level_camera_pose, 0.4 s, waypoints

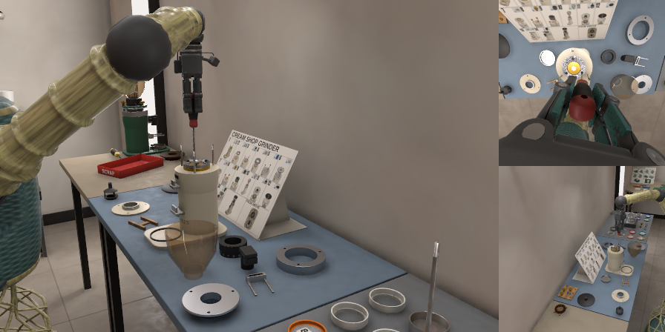R -167 180 1314, -1 100 -1, 20 -1 -98, 31. Base. Camera 594, 0 27 96, 100 1 0
R458545578499600499520499402031 B500500500

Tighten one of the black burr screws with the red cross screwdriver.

R458549578499600500492499400000
